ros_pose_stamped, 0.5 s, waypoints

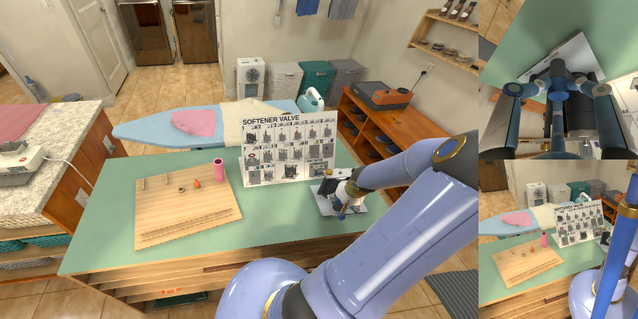R 400 -306 79, 31 -24 -92, 91 36 21, 30, tips 0 -21 146, 17 12 145, -23 12 147. Base. Camera 20 140 750, 69 -9 -72, -13 -99 0
pose: {position: {x: 0.4003, y: -0.3057, z: 0.0794}, orientation: {x: 0.564, y: 0.801, z: -0.008, w: 0.200}}
gripper: {position: 0.0297}
thumb: {thumb_x: 0.0000, thumb_y: -0.0211, thumb_z: 0.1459}
index: {index_x: 0.0170, index_y: 0.0124, index_z: 0.1448}
middle: {middle_x: -0.0234, middle_y: 0.0124, middle_z: 0.1466}
base: {forward: 0.0000, left: 0.0000, turn_left: 0.000}

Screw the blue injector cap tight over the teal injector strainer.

pose: {position: {x: 0.4006, y: -0.3042, z: 0.0796}, orientation: {x: 0.809, y: 0.553, z: -0.084, w: 0.180}}
gripper: {position: 0.0151}
thumb: {thumb_x: 0.0000, thumb_y: -0.0099, thumb_z: 0.1414}
index: {index_x: 0.0077, index_y: 0.0021, index_z: 0.1400}
middle: {middle_x: -0.0044, middle_y: 0.0023, middle_z: 0.1379}
base: {forward: -0.0001, left: 0.0001, turn_left: 0.000}
